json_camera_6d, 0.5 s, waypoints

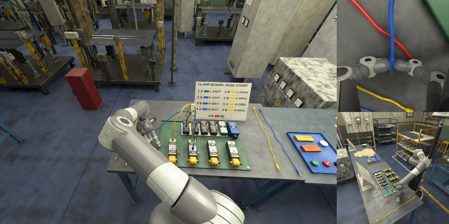R -158 195 1071, 2 77 63, 64 48 -60, 5, tips 0 -17 157, 30 117 163, 0 12 160, -30 112 167. Base. Head -13 45. Camera 905, 0 -71 -71
{"arm": {"position": [-0.158, 0.195, 1.071], "rotation": [0.769, -0.419, 0.483, 0.639, 0.476, -0.604], "gripper": 0.005, "thumb": [0.000, -0.017, 0.157], "index": [0.030, 0.117, 0.163], "middle": [0.000, 0.012, 0.160], "ring": [-0.030, 0.112, 0.167]}, "base": [0.000, 0.000, 0.000], "head": [-0.225, 0.789]}

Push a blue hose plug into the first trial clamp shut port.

{"arm": {"position": [-0.154, 0.173, 1.049], "rotation": [0.767, -0.430, 0.475, 0.641, 0.489, -0.592], "gripper": 0.000, "thumb": [0.000, -0.015, 0.156], "index": [0.030, 0.118, 0.163], "middle": [0.000, 0.007, 0.157], "ring": [-0.030, 0.114, 0.165]}, "base": [0.000, 0.000, 0.000], "head": [-0.225, 0.789]}
